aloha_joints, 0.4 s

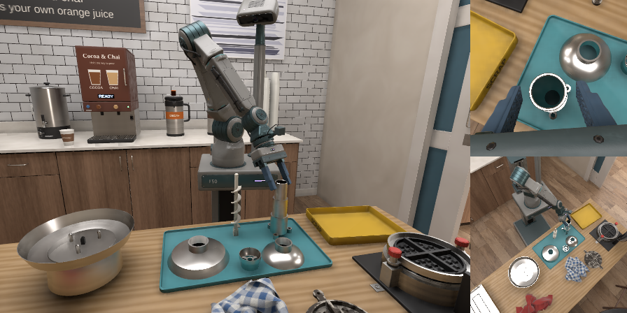R joints 51 28 75 145 68 -16 87, 433 146 974, 44 32 -84, 59 -81 0, 60. Torso joints 544. Camera 1165 -52 1254, -97 7 -25, 7 100 1
[0.886, 0.489, 1.303, 2.534, 1.185, -0.284, 1.515, 0.55, 0.544]

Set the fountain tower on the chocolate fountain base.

[0.789, 0.624, 1.239, 2.507, 1.096, -0.406, 1.554, 0.51, 0.544]
